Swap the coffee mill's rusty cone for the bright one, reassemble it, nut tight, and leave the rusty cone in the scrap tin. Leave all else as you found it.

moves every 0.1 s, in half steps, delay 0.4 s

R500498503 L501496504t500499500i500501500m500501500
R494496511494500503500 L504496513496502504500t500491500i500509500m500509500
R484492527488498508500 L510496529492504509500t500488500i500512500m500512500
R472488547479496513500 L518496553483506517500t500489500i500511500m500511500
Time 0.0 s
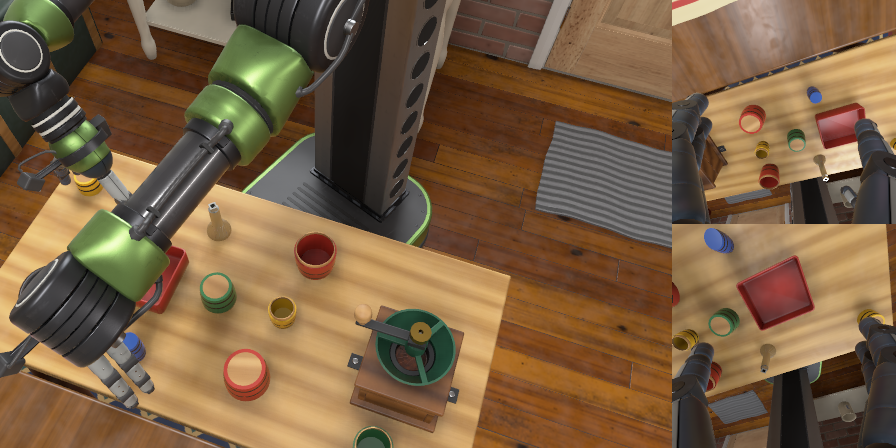C559 R423693373500600499419501559126t500425646i512574647m488574647e438632465 L436681312499600499426500567126t500575645i512426647m488426647e496603372

R458484564471492518500 L524494575479508524500t500489500i500511500m500511500
R450480577463492522500 L530492591473510530500t500489500i500511500m500511500
R446480583460492525500 L533492600471510534500t500489500i500511500m500511500
R443478586459492526500 L531494601471512534500t500489500i500511500m500511500
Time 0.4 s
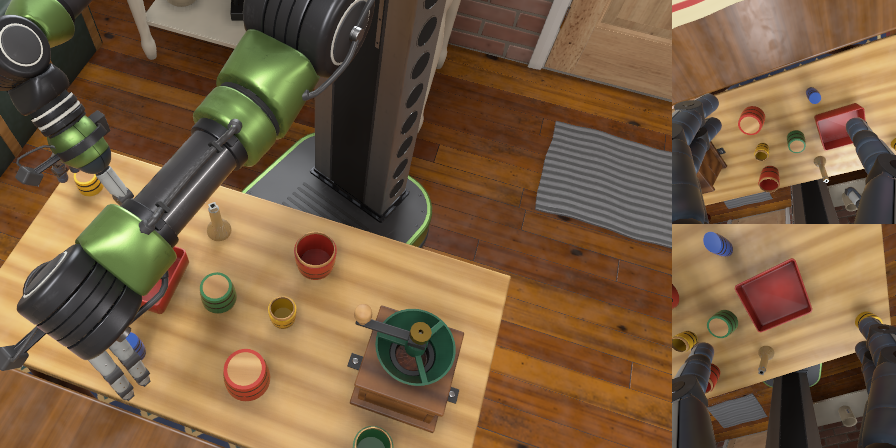C559 R421693374498600495419501558126t500425646i512574647m488574647e439633468 L436681314496600496426499568112t500565646i512436647m488436647e498608374

R443480586459490526500 L533496600470512535500t500489500i500511500m500511500
R441480585459490526500 L530496597470512535500t500489500i500511500m500511500
R443480583459492526500 L533496597470512535500t500489500i500511500m500511500
R443480583459492526500 L530494597470512535500t500489500i500512500m500512500
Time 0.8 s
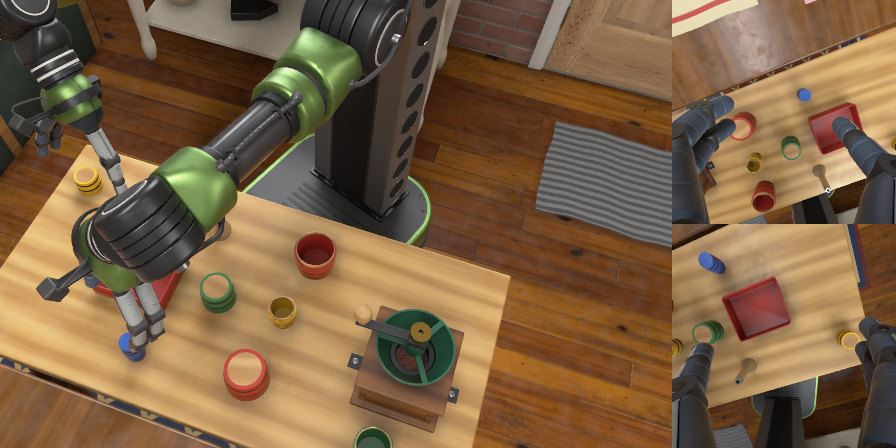C559 R413690386487596475416503554126t500425646i512574647m488574647e443639484 L440680327479596482430498572086t500552646i512449647m488449647e510628394

R443480583459492526500 L531494598470512535500t500488500i500512500m500512500
R444480582459492526500 L532496595470512535500t500495500i500504500m500504500
R445482579459492526500 L532496592471510534500t500488497i500509498m500509498
R451484571462494523500 L528498579476510530500t500495500i500505500m500505500
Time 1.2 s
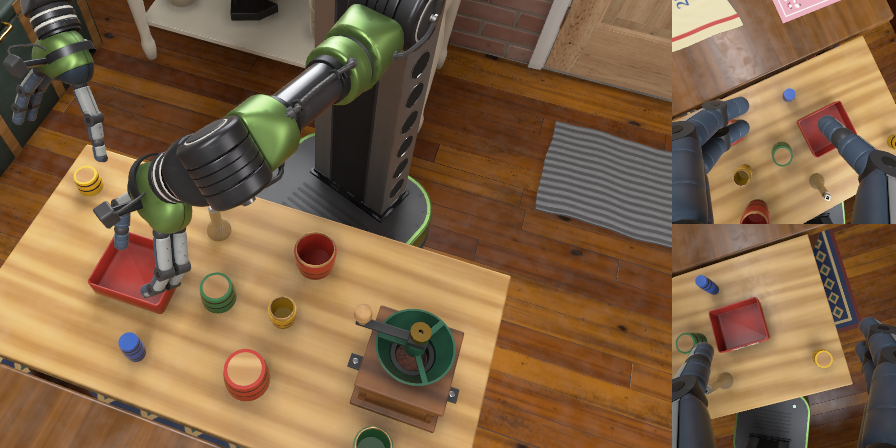C559 R403686398477585453413503549126t500425646i512574647m488574647e450642502 L444679342460586469436498576059t500538646i512462647m488462647e524639415

R459486559469494520500 L523498565479508524500t500489497i500509498m500509498
R471490539479496513500 L515498543485506516500t500478492i500518495m500518495
R485494522 L509498525t500495499i500504499m500504499
R494498508496500504500 Lt500509503i500495502m500495502
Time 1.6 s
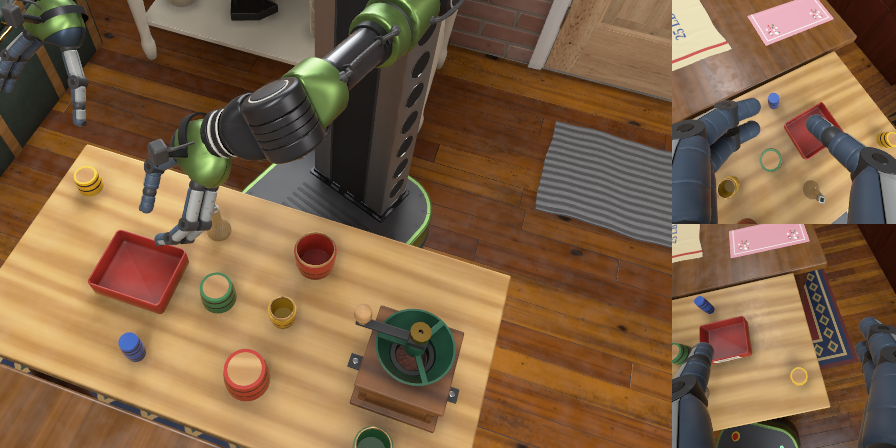C559 R395683409470570436410502544126t500425646i512574647m488574647e459642512 L448678355444573460440499580041t500529645i512471647m488471647e538642435

L501498504500500503500
hold
hold
R503498503
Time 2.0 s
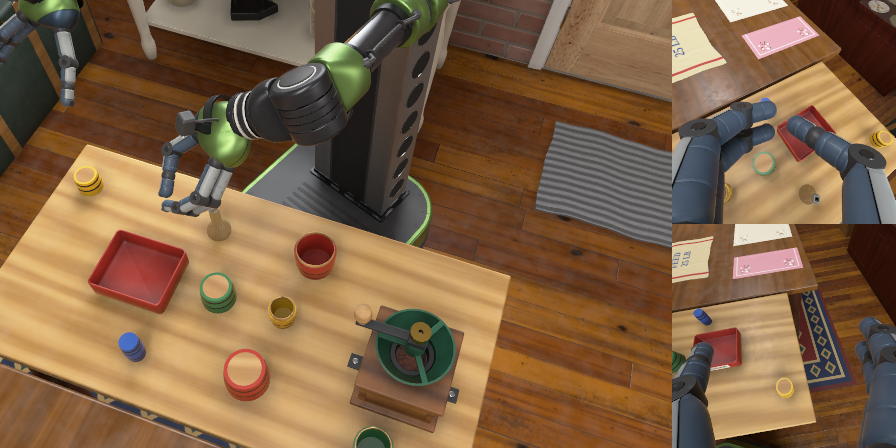C559 R389681417466558426409501542126t500425646i512574647m488574647e463641513 L451678363436562456443500582009t500511641i512485643m488485643e544641445

hold
hold
R501498504
L503498503
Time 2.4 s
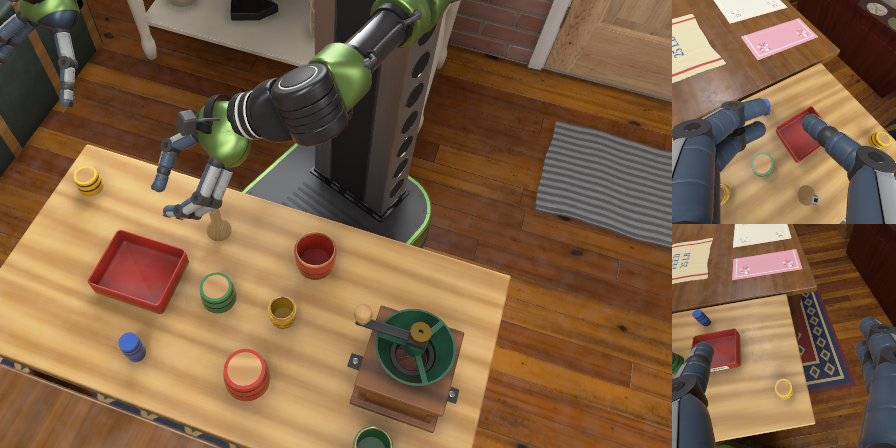C559 R389681417466557425409500542126t500425646i512574647m488574647e464641513 L450678364435562456443500583032t500525645i512476646m488476646e545641446

hold
R503498503
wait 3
B499504504
B496514516
B491528532
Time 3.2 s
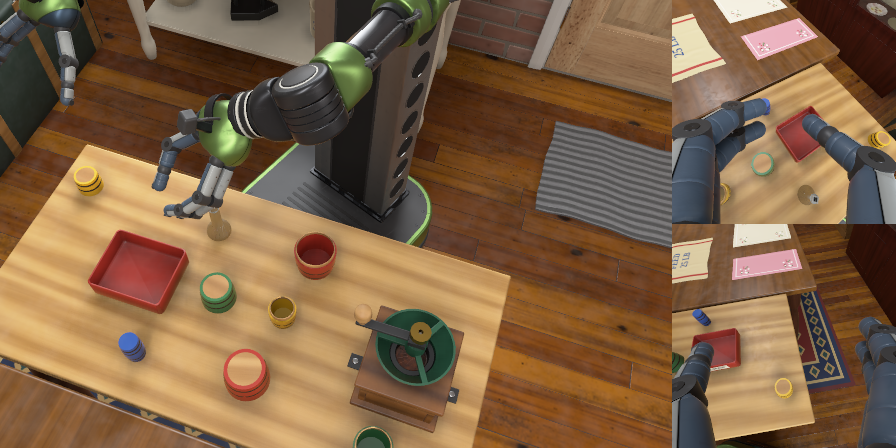C559 R389681417466557425409500542126t500425646i512574647m488574647e464641513 L451678364435562456443500582032t500525645i512476647m488476647e545641446

B486540546
B482549556
B480555563
B479557565
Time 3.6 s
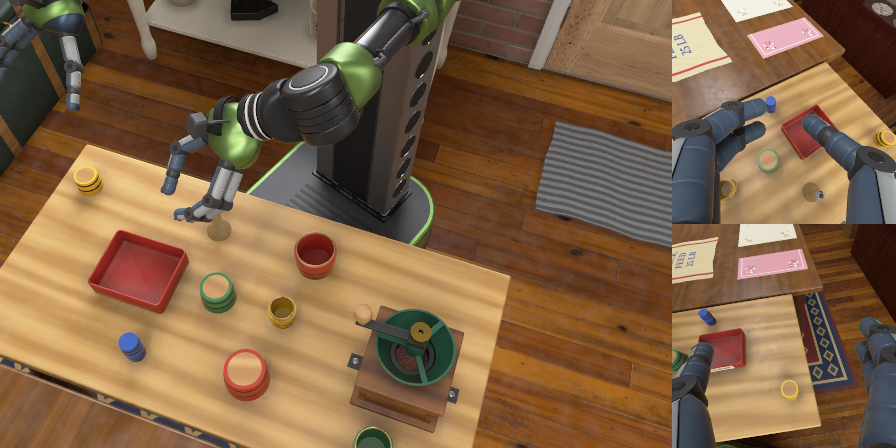C559 R393682413469557424408501539126t500425646i512574647m488574647e466641511 L456678361437562453441500581032t500526645i512476647m488476647e548641446

B480555563
B483548556
L491498505499500499500 B486539546
B491527532
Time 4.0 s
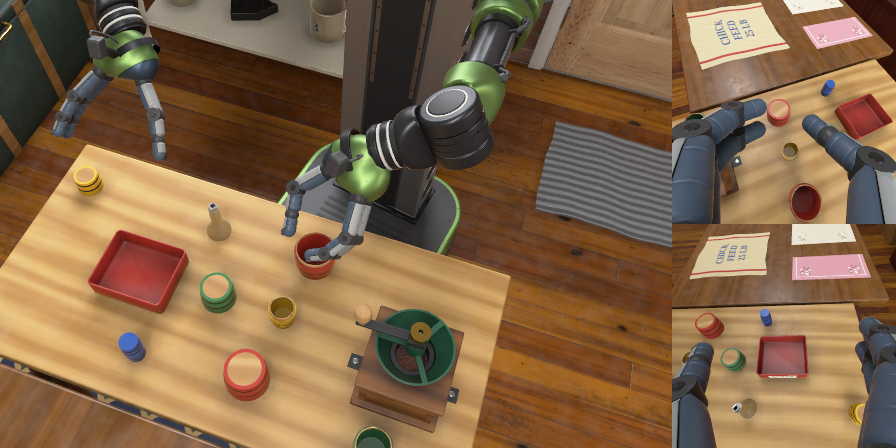C559 R431681386481557420403500523126t500425646i512574647m488574647e482641498 L502678347445562444428499569032t500526645i512476647m488476647e573641446

B496514516
hold
hold
hold
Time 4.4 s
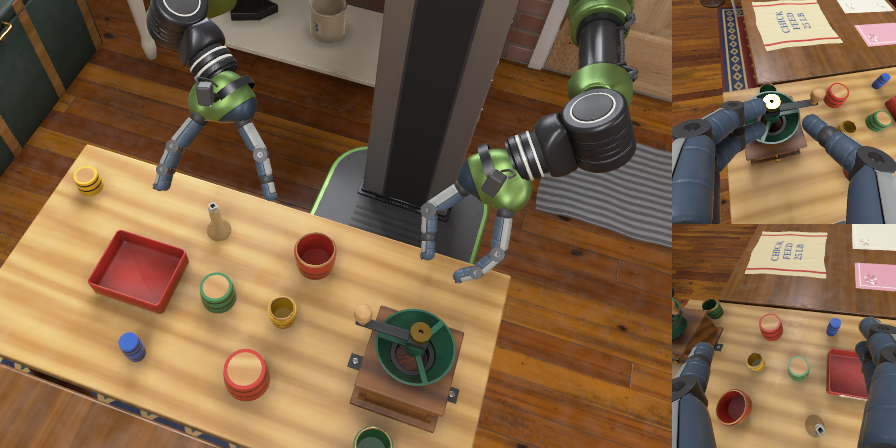C559 R467681369494557418400500508126t500425646i512574647m488574647e502641486 L544678341454561436418499558032t500526645i512476647m488476647e600641451

hold
hold
hold
hold
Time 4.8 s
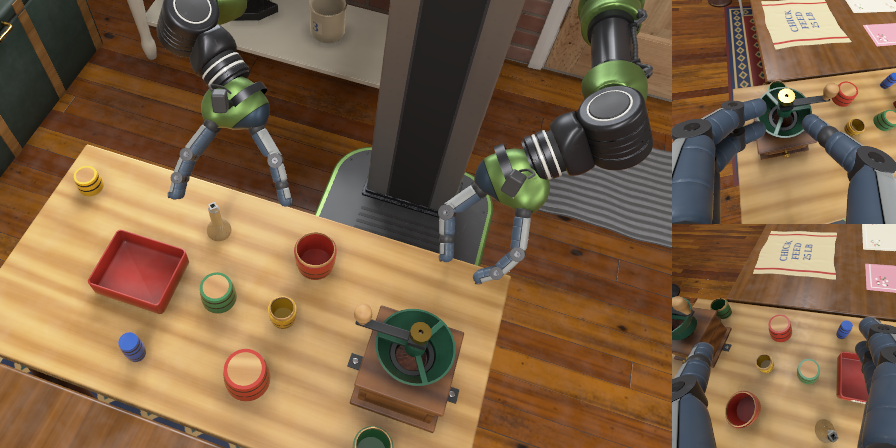C559 R470681368495557418400500506126t500425646i512574647m488574647e505641484 L547678341456562435417500556032t500526645i512476647m488476647e605641452

hold
hold
hold
hold
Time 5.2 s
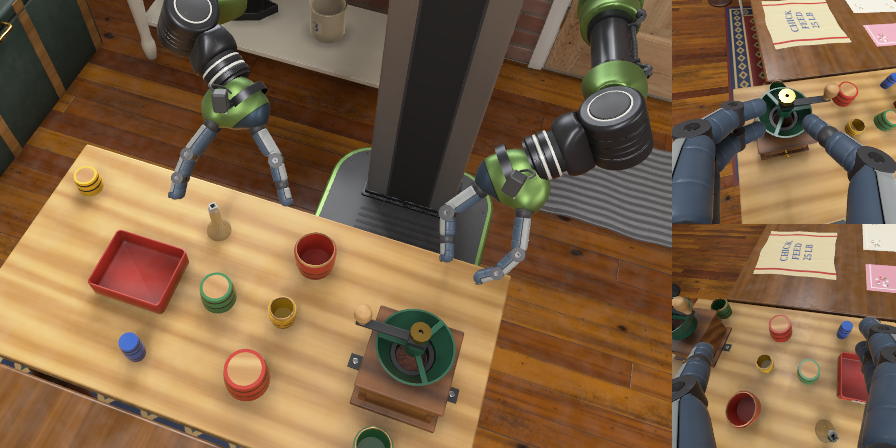C559 R470681368495557418400500506126t500425646i512574647m488574647e505641485 L547678341456562435417500556032t500526645i512476647m488476647e605641452

hold
hold
L497502497506502495500t500501500i500498500m500498500
L492506491513504488500
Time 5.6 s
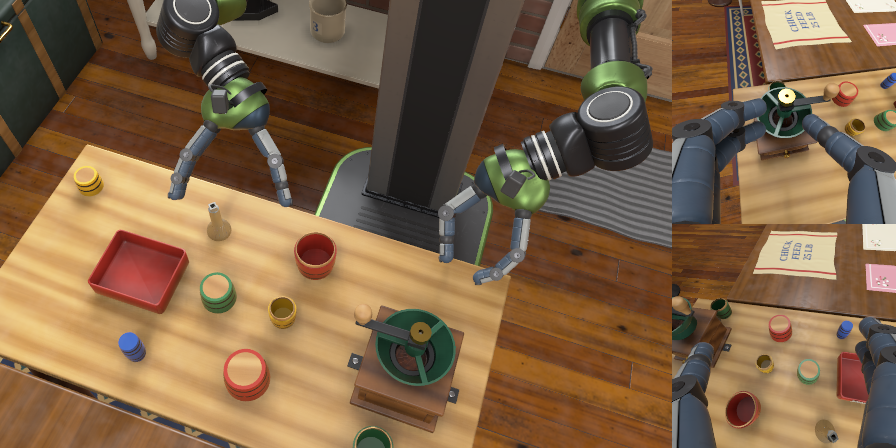C559 R470681368495557418400500506126t500425646i512574647m488574647e505641485 L546678341456562435417500556032t500526645i512476647m488476647e605641451

L484510482522506480500i500499500m500499500
L479514476530508476500
L477516472534510472500
L476518470536510471500
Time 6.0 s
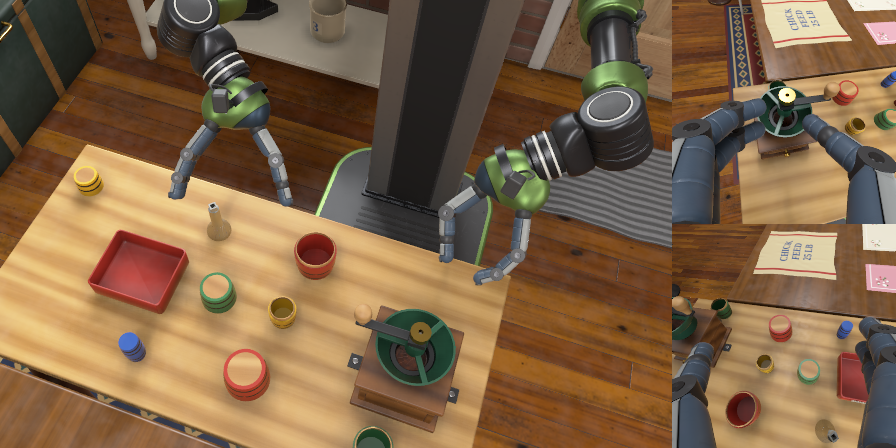C559 R470681368495557418400500506126t500425646i512574647m488574647e505641485 L546678340456563436418500557034t500526645i512475647m488475647e605641451

L478518469536510468500
L476518470536510468500
L476518470536510468500
L476518470536512468500
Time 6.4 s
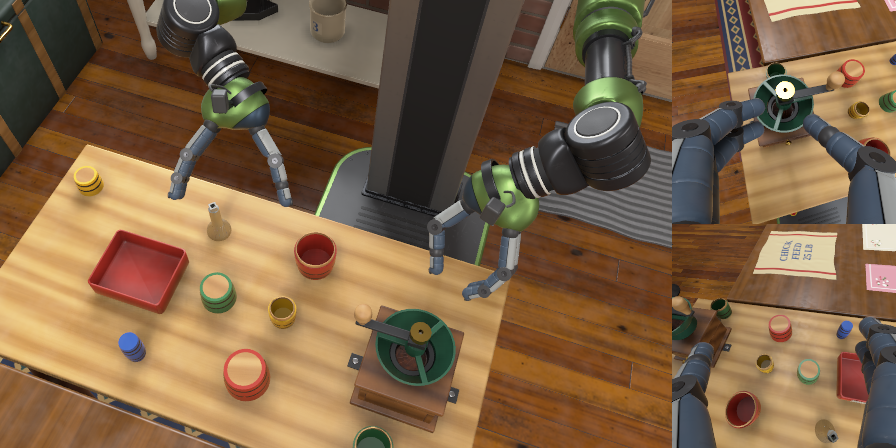C559 R470681368495557418400500506126t500425646i512574647m488574647e505641485 L543681337463578449421502561035t500526645i512475647m488475647e602642440

L476518470537512469500
L475518469537510469500
L476520470536510468500
L477522475534512469500
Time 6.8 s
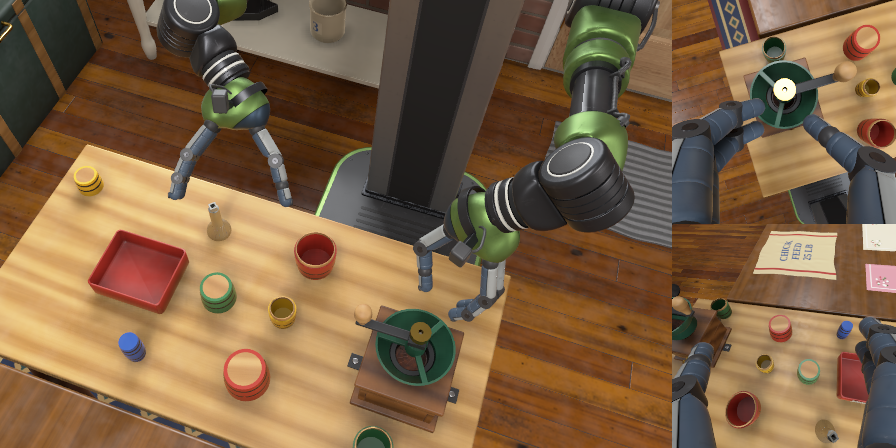C559 R470681368495557418400500506126t500425646i512574647m488574647e505641485 L540685332475591468424502565035t500526645i512475647m488475647e596640422

L483530481527518473500
L488538487519524483500
L493542493509528492500
L496538498503526497500t500496500i500504500m500504500
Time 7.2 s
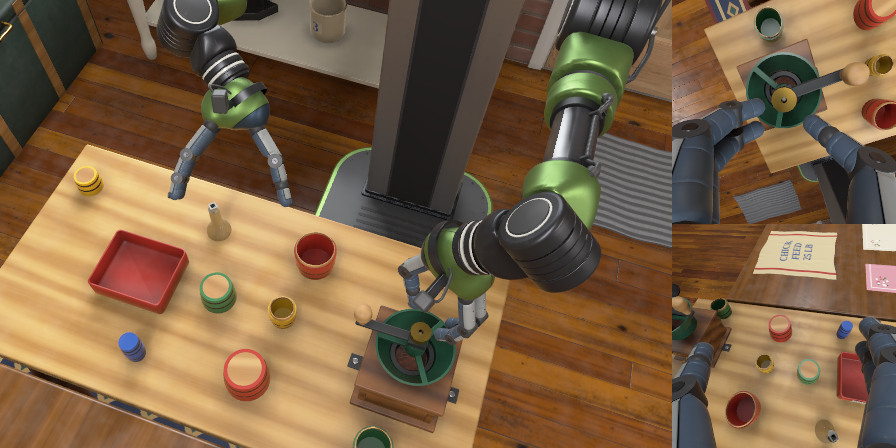C559 R470681368495557418400500506126t500425646i512574647m488574647e505641485 L536689327491599489429501570035t500526645i512475647m488475647e588634404

L499526501500518500500t500495500i500505500m500505500
L501512501500510500500i500505500m500505500
Lt500495500i500505500m500505500
Lt500495500i500505500m500505500
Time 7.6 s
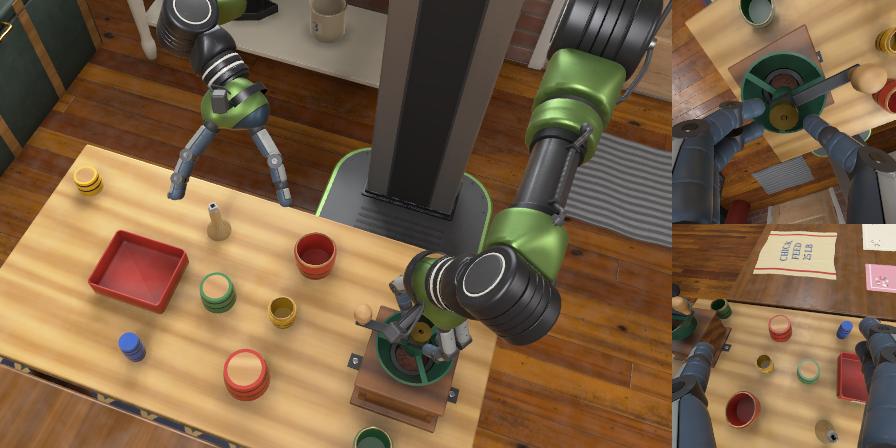C559 R470681368495557418400500506126t500425646i512574647m488574647e505641485 L534695325500600500439500579035t500526645i512475647m488475647e580626390

Lt500501500i500505500m500505500
Lt500501500i500505500m500502500
Li500505500m500500499
Li500505500m500499500
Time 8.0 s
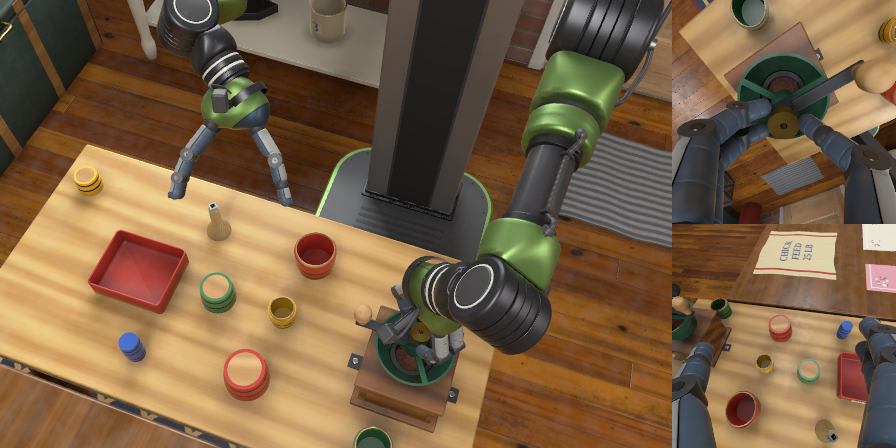C559 R470681368495557418400500506126t500425646i512574647m488574647e505641485 L534697325500600500444500583023t500521646i512481647m488481647e579624388

Lt500491497i500505498m500507498
L501500504t500483493i500511495m500514496
Lt500485494i500510495m500511496
Lt500485494i500511495m500511496
Lt500485494i500512495m500513495
L503498506t500484494
hold
Lt500483493i500514494m500515494
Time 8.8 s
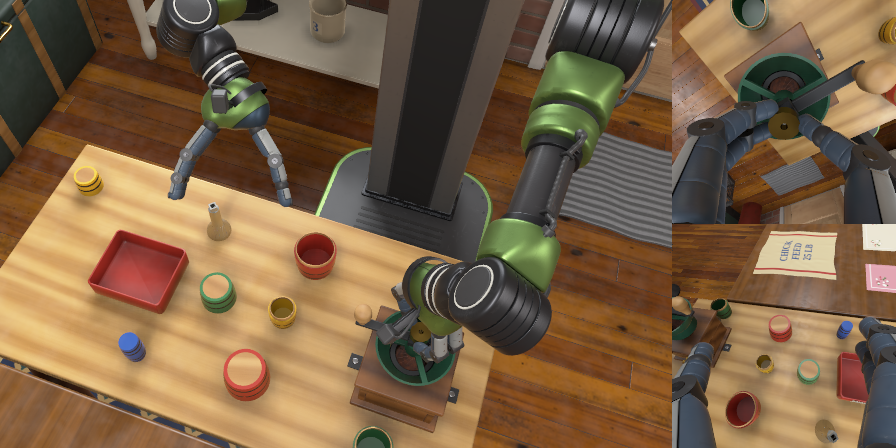C559 R470681368495557418400500506126t500425646i512574647m488574647e505641485 L534697325500600500444500583018t500520645i512486646m488484646e579624388

L501498504500500500500t500481492i500515493m500516493
Lt500479491i500517493m500518493
hold
Rt500508500i500492500m500492500 L503498503500476500500
Rt500512500i500488500m500488500 L503498503500432500500
Rt500511500i500489500m500489500 L504498504500390500500
Rt500510499i500490499m500490499 L504498504501364501500
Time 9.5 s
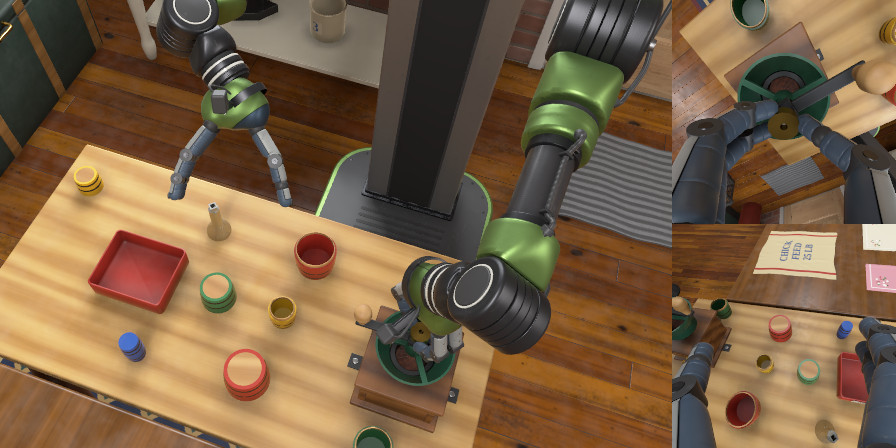C559 R470681368495557418400500506126t500425646i512574647m488574647e505641485 L534697325500600500444500583017t500519644i512486646m488484646e579624388

Rt500511500i500489500m500489500 L504498504500354503500
Rt500511500i500489500m500489500 L504496507500350503500
Rt500512500i500488500m500488500 L504496507500348503500
Rt500511500i500489500m500489500 L501496507498348504500
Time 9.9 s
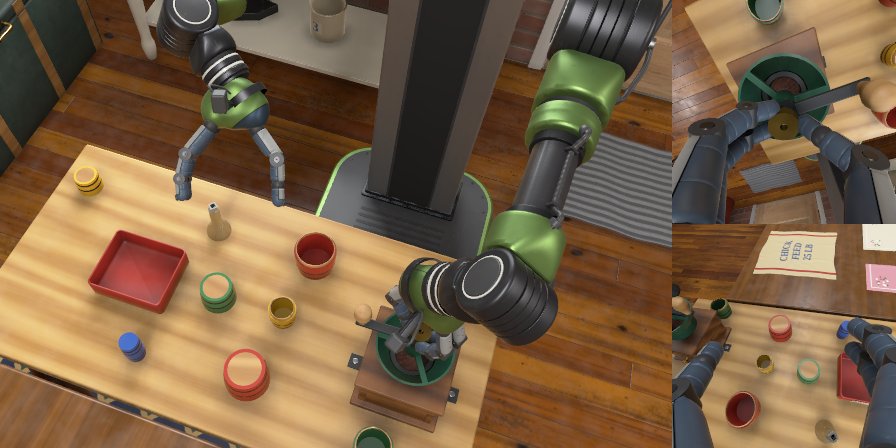C559 R470681368495557418400500506109t500436646i512562647m488562647e505641485 L534698325501600499423501564016t500519644i512488646m488484646e581627392

Rt500511500i500489500m500489500 L501496507498374504500t500489496i500507497m500509497
Rt500511500i500488500m500488500 L500496508497420505500t500499500i500499500m500499500
Rt500512500i500488500m500488500 L501496507497486503500t500501500i500498500m500498500
Rt500512500i500488500m500488500 L500498506499556501500t500502500i500497500m500497500
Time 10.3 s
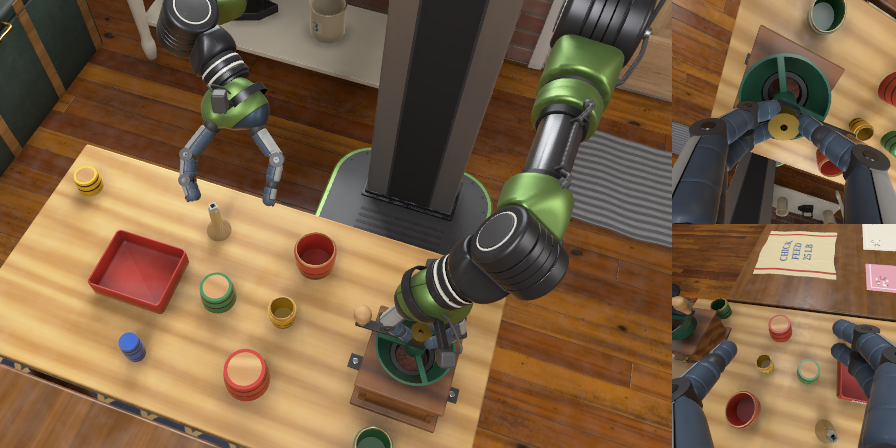C559 R470681368495557418400500506083t500449646i512549647m488549647e505641485 L534698324502600500401502488016t500519644i512488646m488485646e587635405

Rt500505499i500496499m500496499 L500500503499606499500t500502500i500497500m500497500
Rt500517495i500487497m500487497 L499500501500634500500m500497500
Rt500504499i500497499m500497499 L499498499500644500500t500499499
Rt500514497i500489498m500489498 L499496499501648501500
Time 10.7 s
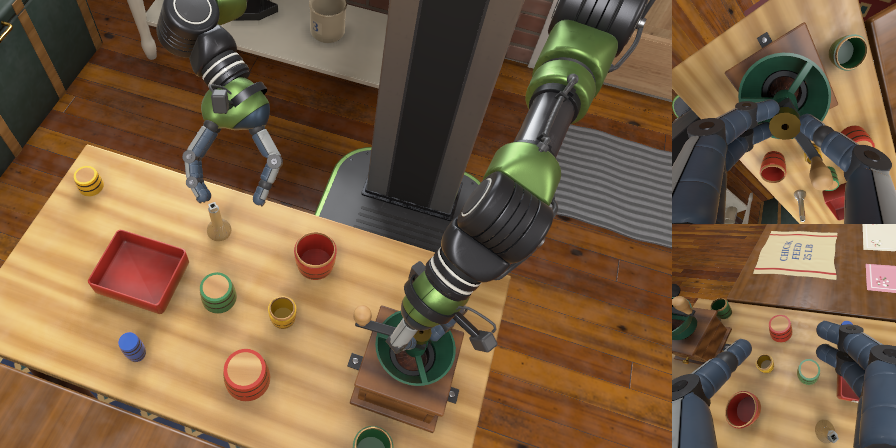C559 R470681368495557418400500506059t500461646i512537647m488537647e505641485 L535697325500600500420500440019t500521645i512487646m488484646e588637413

Rt500495502i500503501m500503501 L499494499501650501500t500497499i500503499m500503499
Rt500494502 L499494501501650501500t500488497i500510497m500510497
L498494504501624501500t500480493i500515494m500516495
Ri500502501m500502501 L498496504503578503500t500479492i500516494m500515495
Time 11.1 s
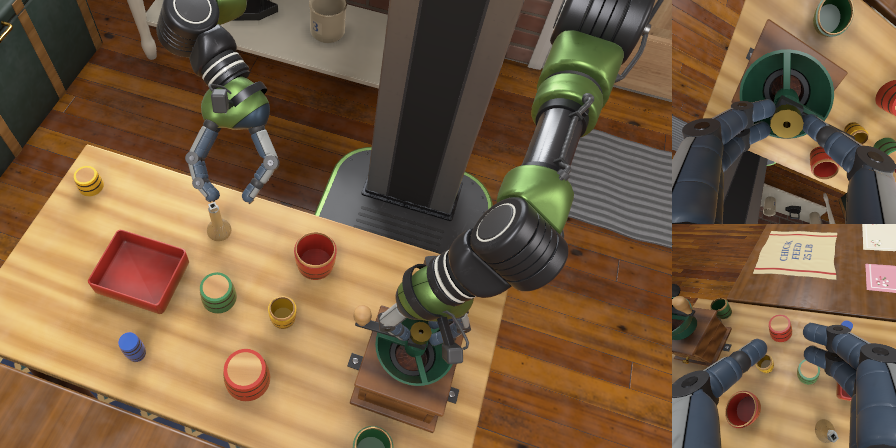C559 R470681368495557418400500506030t500477643i512524645m488524645e505641485 L535698325502600500400502500025t500524645i512483646m488480646e587634404

L500496503503512500500t500482493i500517494m500511496
L500496503501444501500t500487495i500515495m500509497
L501496501500394500500i500516494
L501496501501366501500t500490497i500512496m500507498
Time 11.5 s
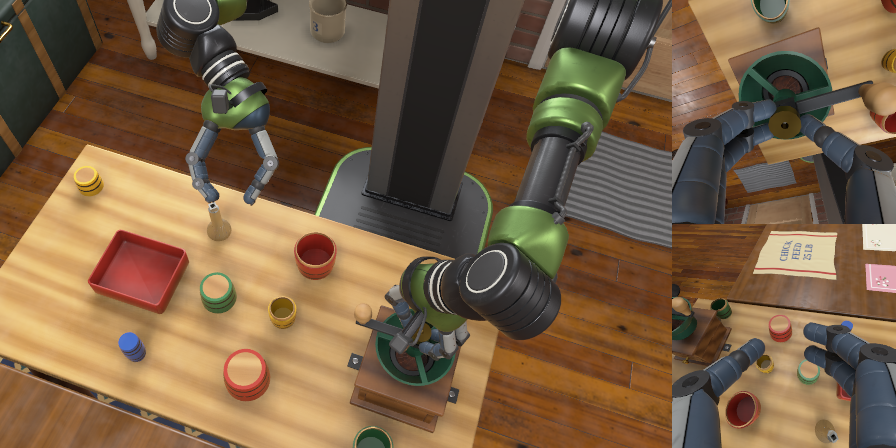C559 R470681368495557418400500506036t500473645i512526646m488526646e505641485 L534698325500600499431501572018t500521644i512485646m488485645e581626391

L500496503501354501500
L500496503500350503500t500487495i500512495m500508497
L500496503500350503500t500485495i500513495
L500496503497350503500
